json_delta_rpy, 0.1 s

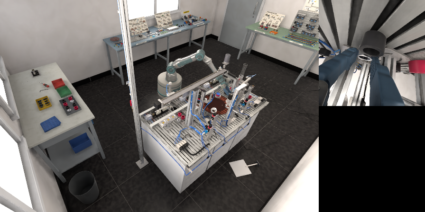R 708 410 827, 72 20 -66, -27 96 -1, 37. Base. Camera 1568 -1380 2240, -58 45 -68, 61 79 0

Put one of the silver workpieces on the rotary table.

{"arm": {"position": {"x": -1.6, "y": -0.2, "z": 10.2}, "grip": 0.34}}
